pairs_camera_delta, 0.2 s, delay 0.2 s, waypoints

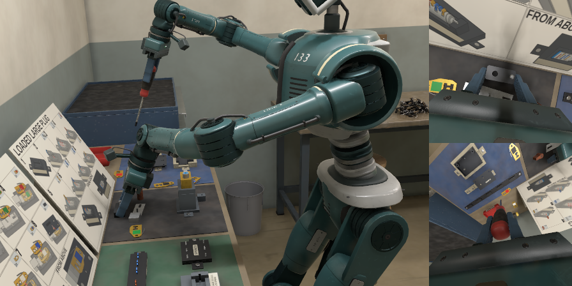R -201 -203 1426, -30 90 32, -21 27 -94, 29. L -246 169 1233, -41 88 25, -11 -32 94, 60. Base. Camera 554, -4 -95 -31

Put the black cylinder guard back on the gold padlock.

R: position x=-1 y=+0 z=-1 rotation rx=+0.0 ry=-0.3 rz=-0.2 grip=-29 | L: position x=+8 y=-38 z=-13 rotation rx=+0.0 ry=+0.6 rz=-0.6 grip=-10 | base forward=-1 left=+0 turn_left=+0.0
